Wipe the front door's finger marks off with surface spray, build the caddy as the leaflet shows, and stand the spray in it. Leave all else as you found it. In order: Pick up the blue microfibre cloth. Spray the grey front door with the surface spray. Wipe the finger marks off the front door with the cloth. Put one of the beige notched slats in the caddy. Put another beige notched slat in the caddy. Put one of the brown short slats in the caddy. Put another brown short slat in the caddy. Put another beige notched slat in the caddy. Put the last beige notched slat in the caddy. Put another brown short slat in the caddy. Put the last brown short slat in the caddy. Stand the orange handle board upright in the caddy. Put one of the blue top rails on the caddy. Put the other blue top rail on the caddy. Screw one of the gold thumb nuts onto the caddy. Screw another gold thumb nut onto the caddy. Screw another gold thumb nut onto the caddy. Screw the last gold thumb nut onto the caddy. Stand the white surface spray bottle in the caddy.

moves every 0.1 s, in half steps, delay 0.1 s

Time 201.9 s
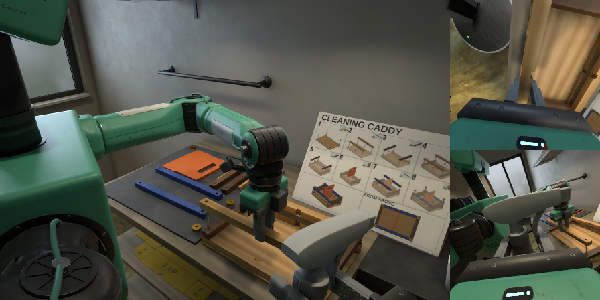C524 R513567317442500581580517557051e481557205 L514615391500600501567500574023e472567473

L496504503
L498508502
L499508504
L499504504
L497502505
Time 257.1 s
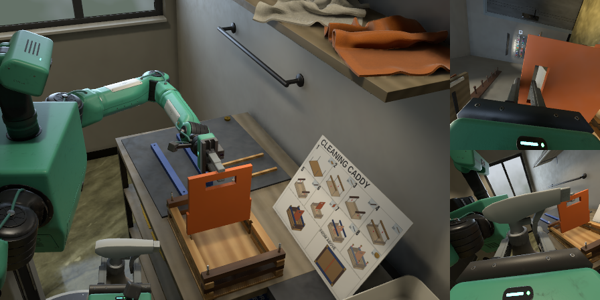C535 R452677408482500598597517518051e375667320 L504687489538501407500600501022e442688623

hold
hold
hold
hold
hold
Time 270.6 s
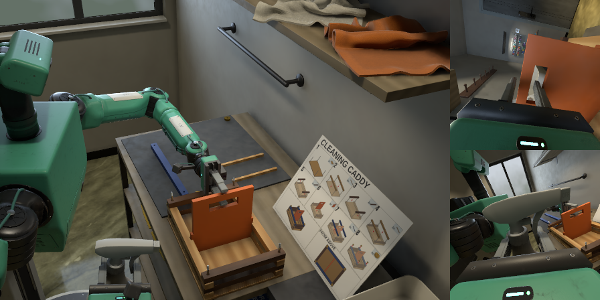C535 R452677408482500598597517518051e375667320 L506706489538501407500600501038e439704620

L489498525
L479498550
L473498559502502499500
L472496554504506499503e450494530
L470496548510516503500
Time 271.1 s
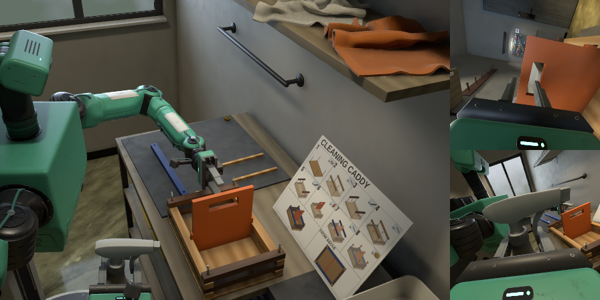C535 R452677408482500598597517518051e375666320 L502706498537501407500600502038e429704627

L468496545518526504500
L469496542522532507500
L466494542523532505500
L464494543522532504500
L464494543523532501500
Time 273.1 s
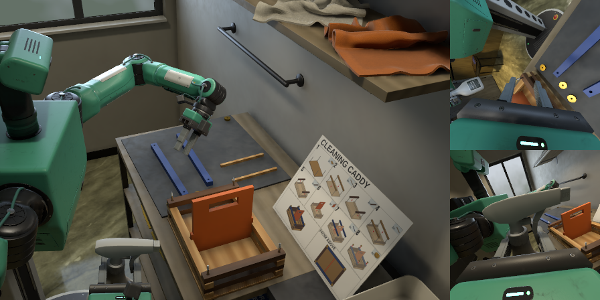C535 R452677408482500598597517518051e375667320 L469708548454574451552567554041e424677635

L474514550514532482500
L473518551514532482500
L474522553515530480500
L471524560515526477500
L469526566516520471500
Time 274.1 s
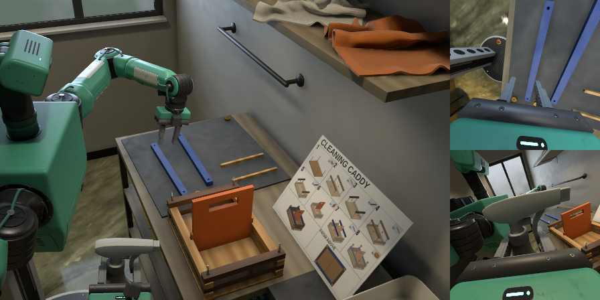C535 R452677408482500598597517518051e375667320 L454721581484599493589517543041e387675643

L477538553511500475500
L486544532508500484500
L494548512
L498534501
L500514500
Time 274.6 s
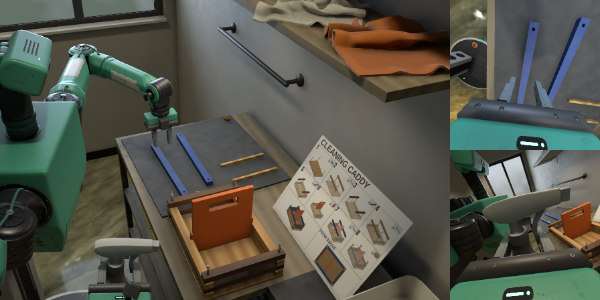C535 R452677408482500598597517518051e375667320 L450733590500600500590500543041e374673643

hold
hold
hold
hold
hold
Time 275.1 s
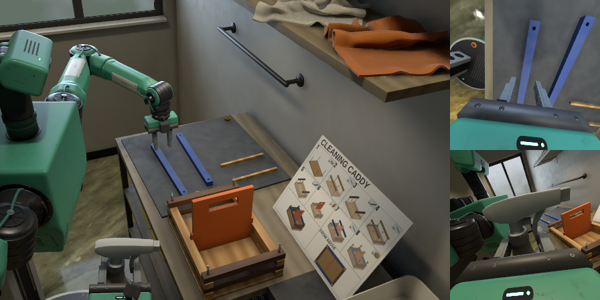C535 R452677408482500598597517518051e375667320 L450734590500600500590500543041e374673643

hold
hold
hold
L500500500
hold
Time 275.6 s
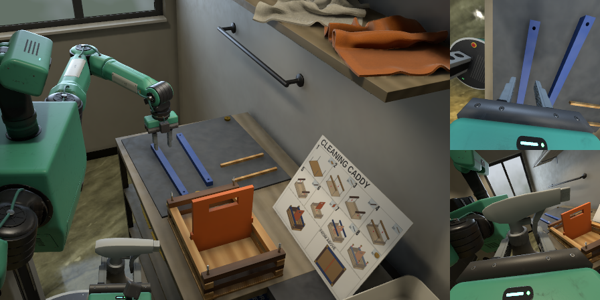C535 R452677408482500598597517518051e375667320 L450734590500600500590500543041e374673643

hold
L497498500
L498514501
L500540503
L499560506500498500497
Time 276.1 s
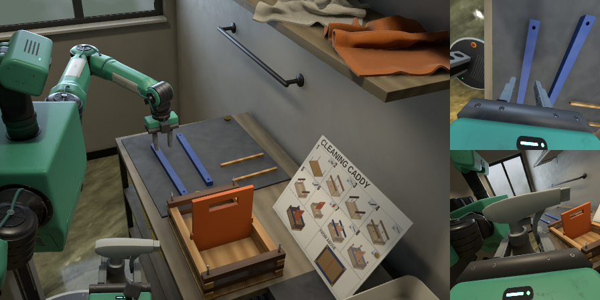C535 R452677408482500598597517518051e375667320 L450736590500600500590500543041e375673643

L499566506
L500560503
L498544501
L498530501
L497518500
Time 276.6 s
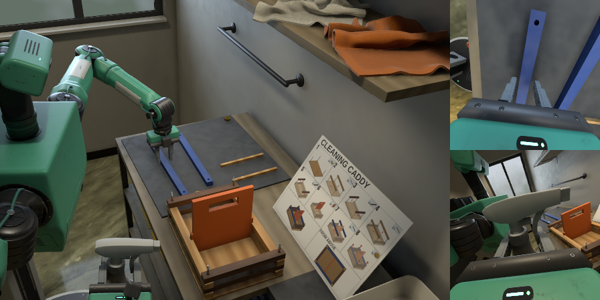C535 R452677408482500598597517518051e375667320 L451751591500600500590500544038e377674643

L497510500
hold
L498500501
hold
hold
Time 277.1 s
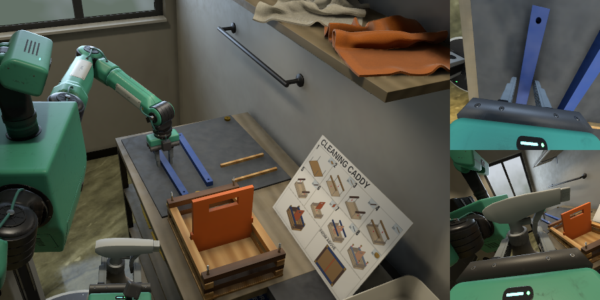C535 R452677408482500598597517518051e375667320 L451753591500600500590500544038e378675643

L499498498501500502462
hold
hold
L498500501
L498492501
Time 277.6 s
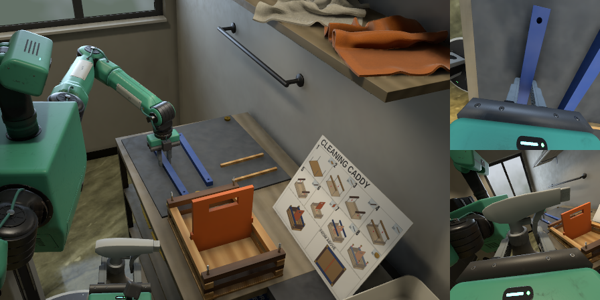C535 R452677408482500598597517518051e375667320 L451753591499600501590501544023e379675643

L498480501
L497456500
L497428500
L497408500
L498402501
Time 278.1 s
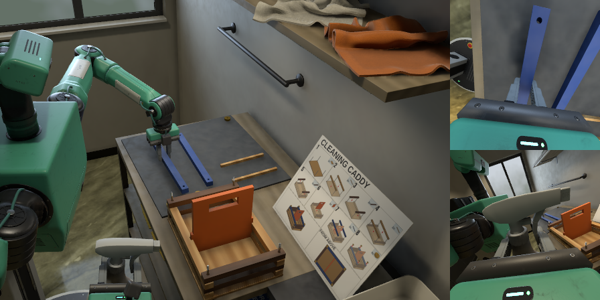C535 R452677408482500598597517518051e375667320 L451742591499600501590500544023e375673643

L498404501
L498404501
L498426501500500500500
L497464500
hold
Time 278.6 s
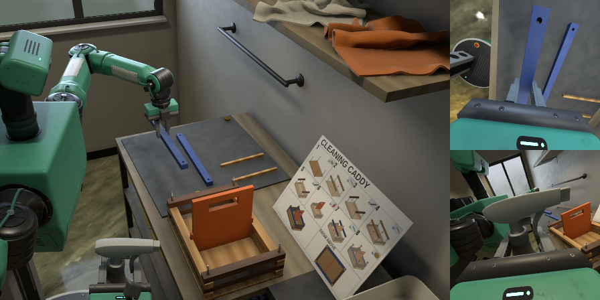C535 R452677408482500598597517518051e375667320 L451719591499600501590500544023e375672643

L498500501
hold
L498484480
L499458444499502498500
L503440414
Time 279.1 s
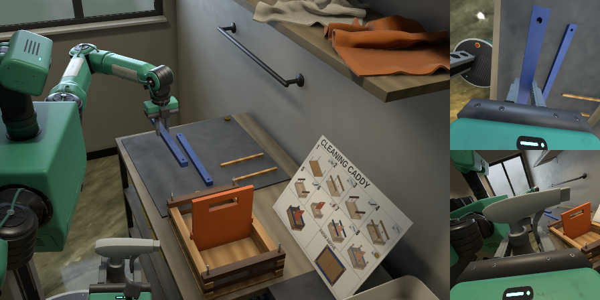C535 R452677408482500598597517518051e375667320 L450717588499600501590500544023e380673643

L506436405
L510440404498502501500
L516444405
Re500498500 L519452403e641486463
L517462400500502500500
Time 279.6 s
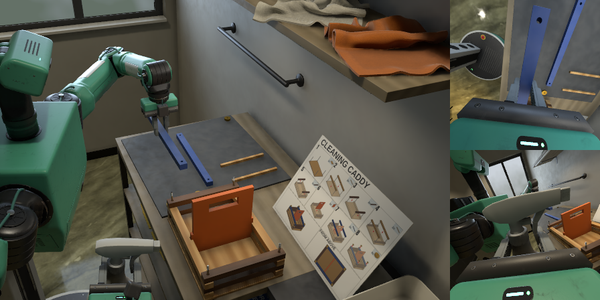C535 R452677408482500598597517518051e375667320 L454702563500600500591500542023e414673638

L512472396
L505484390497502500500e617460436
L499490388497502500500e608452431
L493492390e606460417
L497500392498502501500
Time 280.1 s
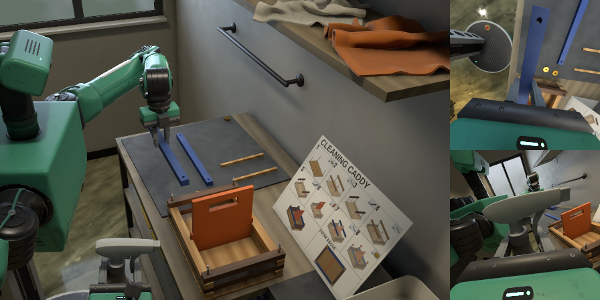C535 R452677408482500598597517518051e375666320 L457696534500600501591500541023e447663620

L506508395498504501500
L518520398
L529532403
L537544410499502498500
L541552417
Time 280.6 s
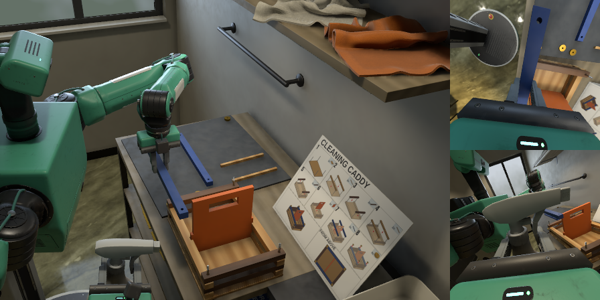C535 R452677408482500598597517518051e375666320 L462702506499600501592500539023e469664594

L538550429
L530540446
L526534464e516514467
L525532480499500498500
L525534494
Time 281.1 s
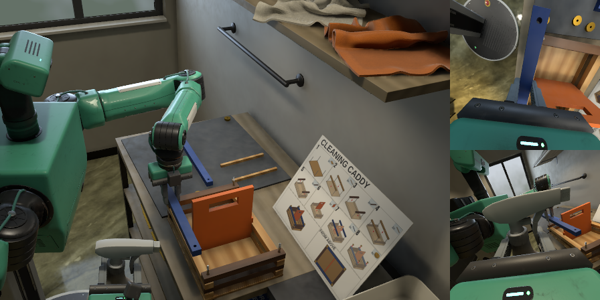C535 R452677408482500598597517518051e375666320 L471713490500600501592500539023e476669581

L527538503
L521530509
L510514507
hold
L498500501
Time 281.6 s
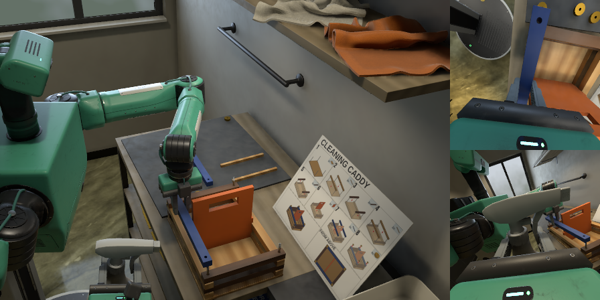C535 R452677408482500598597517518051e375666320 L476721490500600501592499539023e475673582

hold
hold
hold
hold
hold
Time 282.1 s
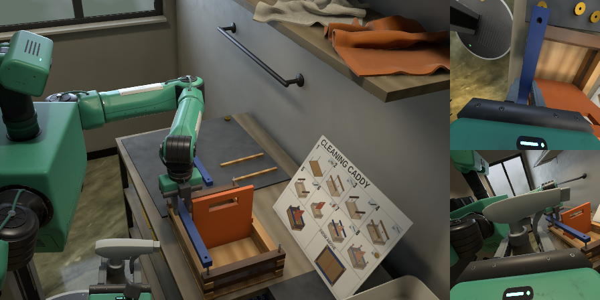C535 R452677408482500598597517518051e375666320 L476721490500600501592499539023e475673582

L495496503
hold
hold
hold
L504504502
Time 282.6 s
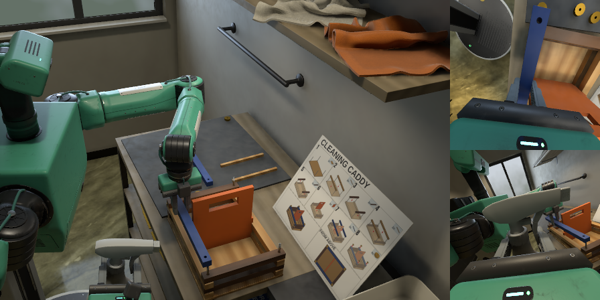C535 R452677408482500598597517518051e375666320 L476721491500600501592499539023e475673582

L507508503498498501500
L505508504
L500508503
L497508502
L498508501
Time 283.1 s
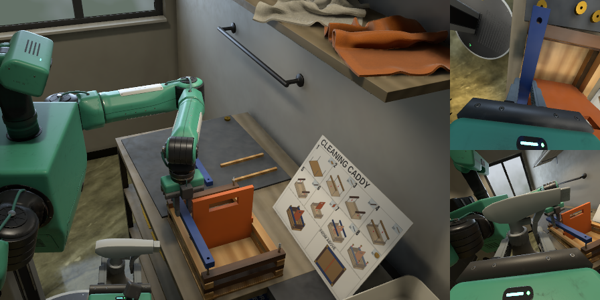C535 R452677408482500598597517518051e375666320 L477723491499600501592500539023e475675583

L500504503
L501500504
L497498502
L494498502
L496500501
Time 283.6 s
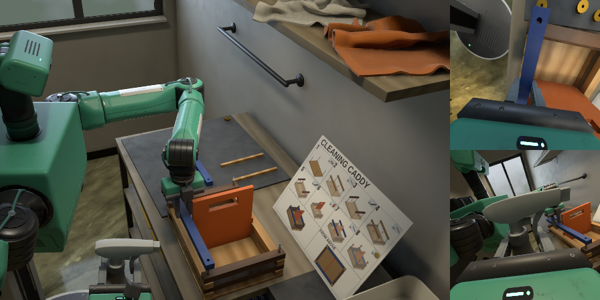C535 R452677408482500598597517518051e375666320 L477724491500600500592500539023e475675583

L500500500
L500498503
L497498507
L495500503
L494500499
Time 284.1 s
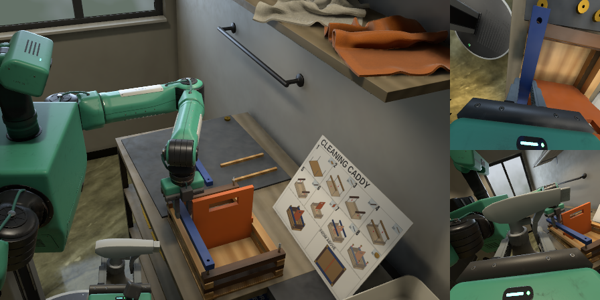C535 R452677408482500598597517518051e375666320 L477724491500600500592500539023e475675583

L497502500
L500502503
hold
hold
hold
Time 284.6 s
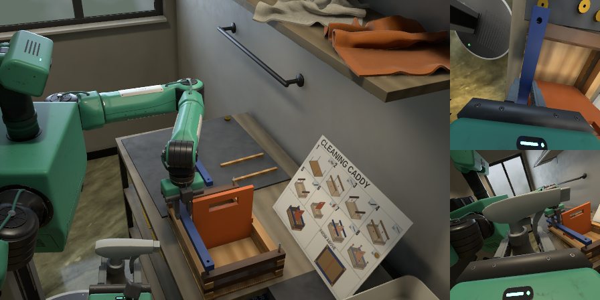C535 R452677408482500598597517518051e375666320 L477725491500600501592500539023e475676583

L498504501
L498510501
L500510503
L501504504
L496500505
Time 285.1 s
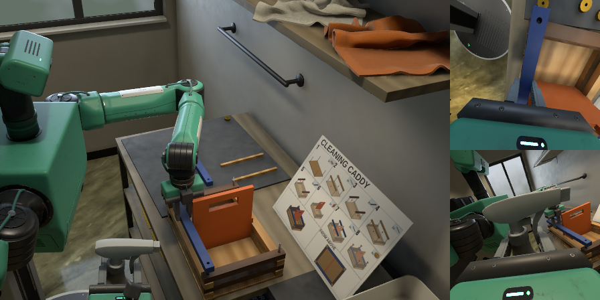C535 R452677408482500598597517518051e375666320 L477727491500600501592500539023e475677583

L493500505
L493500500
L495500496
L499500498
L504500502
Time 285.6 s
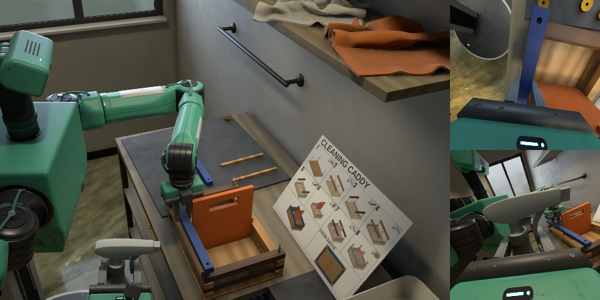C535 R452677408482500598597517518051e375666320 L477728490500600501592500539023e475677583

L500498507
L494498509
L492498503
L492500499
L494502499
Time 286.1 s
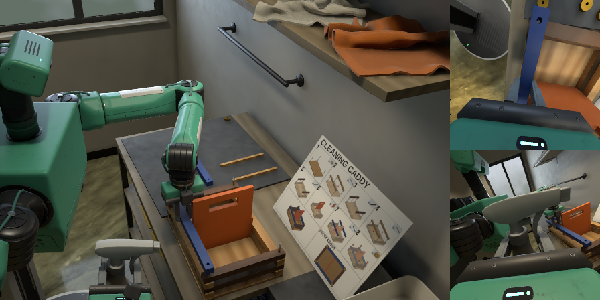C535 R452677408482500598597517518051e375666320 L477728491500600501592500539023e475677583

L498504501
hold
L500500503
hold
hold
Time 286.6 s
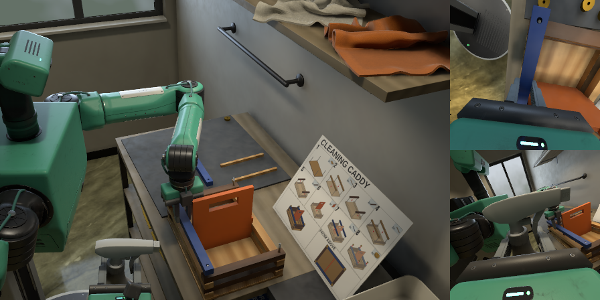C535 R452677408482500598597517518051e375666320 L477729491499600501592500539023e475678583

L498504501
L498510501
L498514501
L497514502
L497508502
